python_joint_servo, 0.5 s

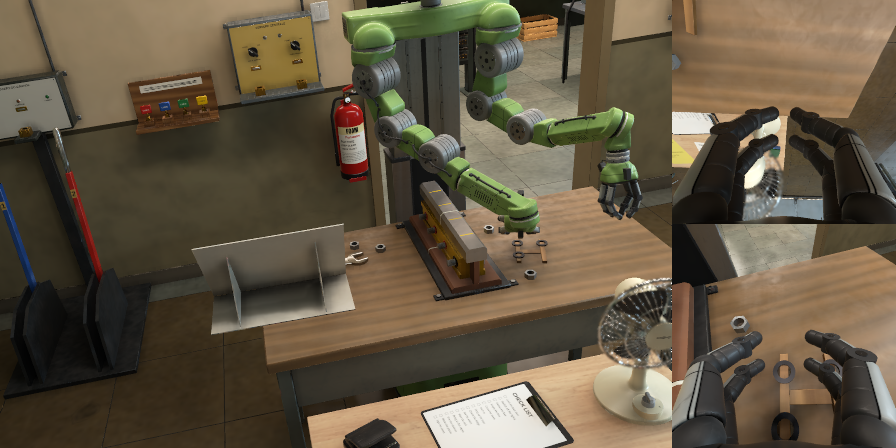R joints -35 22 38 13 91 -132 13, 318 168 71, -73 29 -62, 36 93 0, 47, tips 18 -31 147, 18 32 147, -18 32 147, -18 -32 147. L joints 26 -17 80 48 48 -120 -73, 521 380 178, 26 0 -96, 0 100 -1, 11, tips 18 14 147, 18 -14 147, -18 -14 146, -18 14 146. Torso joints 766. Base. Camera 1933 -592 1099, -87 10 -48, 18 98 -12
right.servo_j([-0.609, 0.392, 0.666, 0.234, 1.580, -2.299, 0.236])
right.gripper.move(0.047)
right.move_thumb(0.018, -0.031, 0.147)
right.move_index(0.018, 0.032, 0.147)
right.move_middle(-0.018, 0.032, 0.147)
right.move_ring(-0.018, -0.032, 0.147)
left.servo_j([0.454, -0.296, 1.389, 0.843, 0.834, -2.093, -1.280])
left.gripper.move(0.011)
left.move_thumb(0.018, 0.014, 0.147)
left.move_index(0.018, -0.014, 0.147)
left.move_middle(-0.018, -0.014, 0.146)
left.move_ring(-0.018, 0.014, 0.146)
torso.move(0.766)
base.move(0.000, 0.000, 0.000)

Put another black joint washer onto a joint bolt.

right.servo_j([-0.610, 0.520, 0.419, 0.262, 1.494, -2.185, 0.101])
right.move_thumb(0.019, -0.032, 0.147)
right.move_middle(-0.018, 0.033, 0.147)
left.servo_j([0.454, -0.297, 1.390, 0.844, 0.833, -2.094, -1.280])
